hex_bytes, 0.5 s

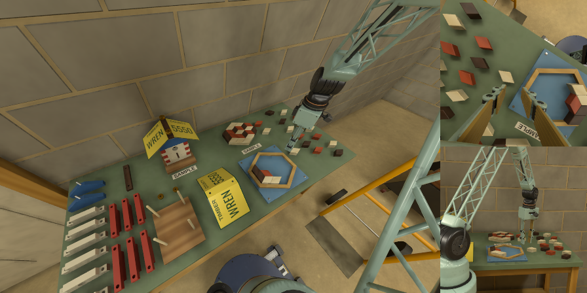R 378 591 509, -1 100 -1, -62 -2 -79, 46. Base. Camera 671, 0 77 64, 100 0 0

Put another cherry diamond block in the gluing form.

88627982D80B804515BCF800800800
